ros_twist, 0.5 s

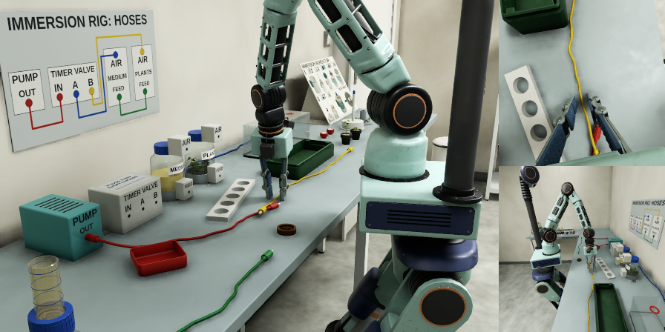R 321 -172 24, -3 -22 -97, -99 16 0, 26. Base. Camera 111 1126 495, 20 -94 -29, -98 -21 -1

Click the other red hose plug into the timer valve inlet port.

twist: {linear: {x: 0.000, y: 0.001, z: 0.001}, angular: {x: -0.01, y: 0.00, z: 0.00}}
gripper: {position: 0.017}
cmd_vel: {linear: {x: 0.000, y: 0.000}, angular: {z: 0.000}}
